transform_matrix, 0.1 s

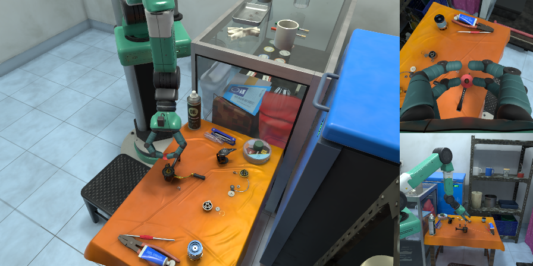R 584 -29 139, 61 -22 -76, -34 -94 0, 9, tips 18 -14 128, 18 11 127, -18 19 130, -18 -18 131. Camera 1104 -75 792, -66 20 -72, 29 96 0
matrix: 0.718 -0.339 0.608 0.584 -0.257 -0.941 -0.222 -0.029 0.647 0.003 -0.762 0.139; gripper: 0.009; thumb: 0.018 -0.014 0.128; index: 0.018 0.011 0.127; middle: -0.018 0.019 0.130; ring: -0.018 -0.018 0.131

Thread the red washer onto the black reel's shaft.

matrix: 0.718 -0.341 0.607 0.584 -0.257 -0.940 -0.224 -0.030 0.647 0.005 -0.762 0.136; index: 0.018 0.010 0.127; middle: -0.018 0.011 0.127; ring: -0.018 -0.010 0.127
